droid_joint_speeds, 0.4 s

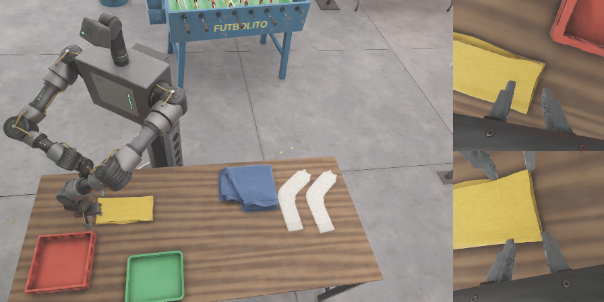R joints 71 8 -104 100 -64 -31 141, 434 -1 887, 16 20 -97, 58 -81 -7, 39. L joints 85 0 -127 69 -54 18 20, 520 62 887, -17 -4 -98, 58 -81 -6, 39. Torso joints 865. Base. Camera 773 772 2239, -54 -20 -82, -44 90 8

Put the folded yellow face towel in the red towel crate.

[-0.22, 0.08, -0.07, -0.30, 0.41, 0.00, -0.41, 0.65, -0.36, -0.28, -0.01, -0.78, -0.21, 0.11, -0.47, 0.65, 0.002, 0.000, 0.000, 0.000]
